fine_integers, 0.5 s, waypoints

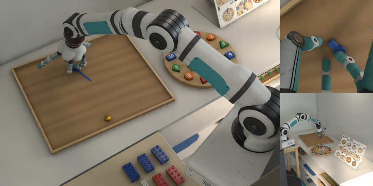R 821 60 35, 26 1 -97, -94 24 -25, 34, tips 0 -26 146, 113 -37 129, 14 19 146, -16 21 147, -113 -36 129. Base. Camera -101 772 1316, 38 -48 -79, -77 -64 2
82083,6001,3475,-18026,22979,-2184,3425,0,-2564,14642,11292,-3664,12913,1383,1896,14556,-1561,2114,14677,-11270,-3626,12895,0,0,0

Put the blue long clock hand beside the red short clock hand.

81551,5916,5577,-12339,27216,-933,3618,0,-2540,14642,11293,-3660,12928,1577,2215,14739,-1571,2142,14680,-11199,-3641,12961,4,5,1
